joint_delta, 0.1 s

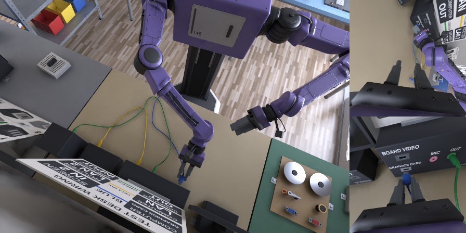R joints 81 -5 68 60 14 75 79, 665 52 39, 78 -11 -61, -14 -99 0, 20. L joints 80 93 84 134 90 31 36, 442 203 144, 47 -64 -61, 3 -67 74, 36. Torso joints 738. Base. Camera 777 -4 869, -39 -6 -92, -29 96 6

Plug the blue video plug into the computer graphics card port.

R495498502489502492497481 L502504501502483504539500 B500500500
